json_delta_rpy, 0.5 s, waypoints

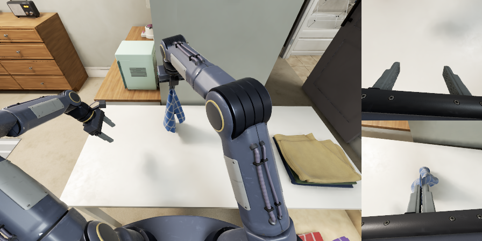R 640 41 1135, 38 8 -92, 20 -98 0, 2. L 512 322 970, 7 -41 -91, -99 -17 0, 79. Base. Head 0 49. Camera 52 2 1577, 66 0 -75, 0 -100 0

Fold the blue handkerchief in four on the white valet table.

{"right": {"position": {"x": -26.8, "y": -3.7, "z": -52.3}, "rotation": {"roll": -0.8, "pitch": 4.8, "yaw": -1.5}, "grip": 0.01}, "left": {"position": {"x": -0.1, "y": 0.0, "z": 0.0}, "rotation": {"roll": 0.4, "pitch": 0.1, "yaw": 0.7}}, "head": {"pan": -0.5, "tilt": 0.0}}
